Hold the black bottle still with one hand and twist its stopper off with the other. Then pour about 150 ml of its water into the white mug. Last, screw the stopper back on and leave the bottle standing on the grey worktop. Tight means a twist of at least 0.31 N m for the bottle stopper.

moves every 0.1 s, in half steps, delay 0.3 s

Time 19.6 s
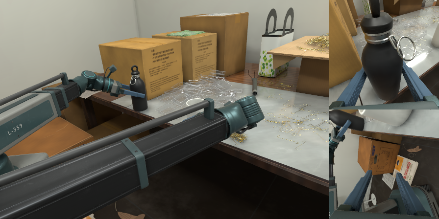C526 R504599407434555551548583472057e525565360 L465591491586542529532500405070e404565448

R497442499e502456499 L496440497e496456500
R499440498e504456498 L497438499e496456500
R499444498e504456498 L499442498e498456501
R499444498e502456499 L499442498e498456501
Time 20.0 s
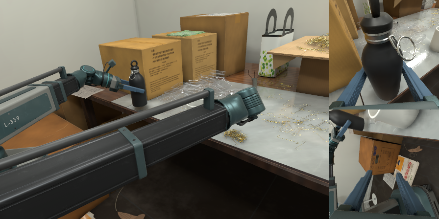C526 R504591407434555551548583472057e525555360 L465583490586542530532500405070e404555448

R499446498e500456500 L498444496e498456501
R498448496e500456500 L496448497e498456501
R496448497e500456500 L497446499e498456501
R497448499e500456500 L499446498e499456503
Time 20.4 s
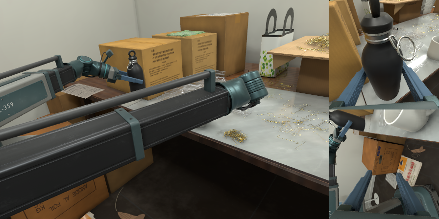C526 R504580407433554552547584473057e526545360 L465572491587540530532500405070e404545448

R499448498e501456502 L498446496e500456500
R499446498e502456499 L498444496e498456501
R499446498e502456499 L497444499e498456501
R497446499e500456500 L497446499e499456503
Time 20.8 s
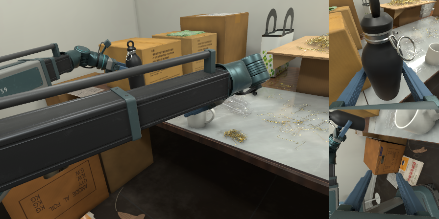C526 R504572407433554552547584473057e526537360 L465563491586541530532500405070e404537448

R496450497e498456501 L498448496e500456500
R498456496e496456502 L498454496e501456502
R499468498e497464504 L499466498e502464504
R497482499e499482503 L497480499e502482504
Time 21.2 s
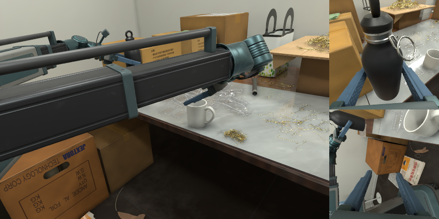C526 R504560407433554552547584473057e526525360 L465552491586541530532500405070e404525448

hold
hold
L498496496
hold
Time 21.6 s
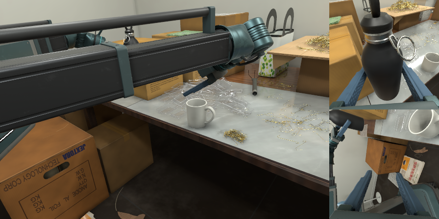C526 R504555407434555551548583472057e525520360 L465547491586542529532500405070e404520448

hold
R499496498 L499498494498502501500
R502496499 L504506485498506505500
R504498500 L510518471496512511500
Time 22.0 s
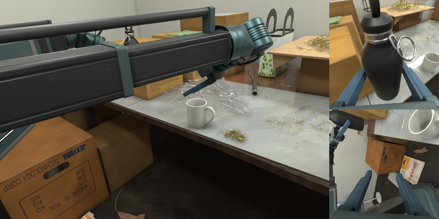C526 R504555407434555551548583472057e525520360 L465547490586542529532500405070e404520448

R505498502 L519530456495518518500
R506498504 L523538447495524522500
R508498503 L525540441496526524500
R508498503 L523540441496526524500
